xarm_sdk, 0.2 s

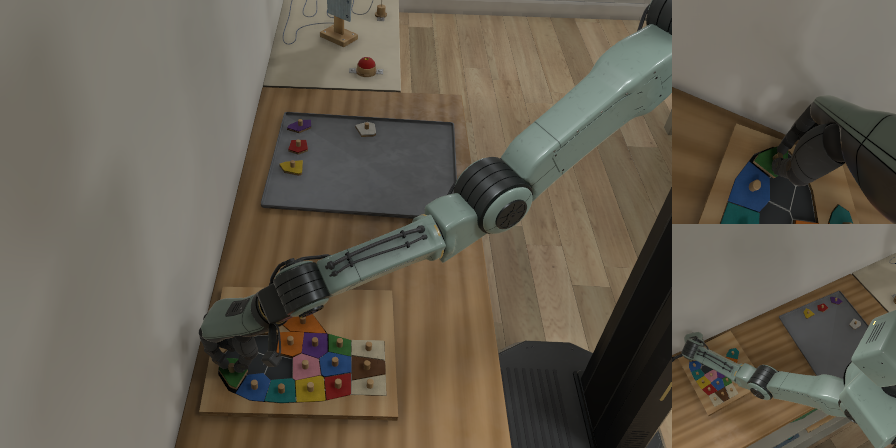R 795 308 46, 3 0 -100, 96 -26 3, 0, tips 19 42 148, 21 70 151, 8 53 85, -13 49 76. Base. Camera 586 976 1046, 3 -72 -70, -100 -5 1
arm.set_servo_cartesian([795.2, 308.0, 45.8, 178.1, -0.3, 74.9])
arm.set_gripper_position(1)
arm.move_thumb(19.2, 41.9, 148.3)
arm.move_index(21.4, 69.7, 150.7)
arm.move_middle(7.9, 52.5, 85.3)
arm.move_ring(-13.3, 48.6, 76.3)
base.move(0.0, 0.0, 0.0)

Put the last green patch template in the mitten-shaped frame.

arm.set_servo_cartesian([795.1, 308.6, 40.7, 178.1, -0.4, 74.9])
arm.set_gripper_position(0)
arm.move_thumb(19.4, 44.3, 147.8)
arm.move_index(21.5, 67.4, 150.0)
arm.move_middle(7.8, 52.5, 85.6)
arm.move_ring(-13.3, 48.7, 76.2)
